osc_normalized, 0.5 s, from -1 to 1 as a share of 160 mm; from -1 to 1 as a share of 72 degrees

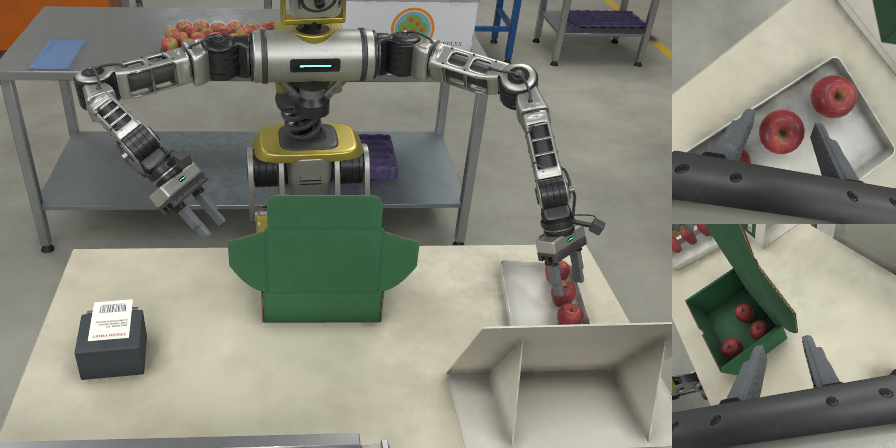R 517 -245 226, 38 61 -70, 85 -53 0, 42. L 568 513 66, 34 23 -91, 55 -83 0, 66. Base. Camera 1730 -169 1062, -81 12 -57, 12 99 3

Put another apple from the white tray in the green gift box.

[0.000, 0.000, 0.000, 0.000, 0.000, 0.000, 0.23, 0.002, 0.001, -0.209, 0.000, 0.000, 0.000, -0.19, 0.000, 0.000, 0.000]
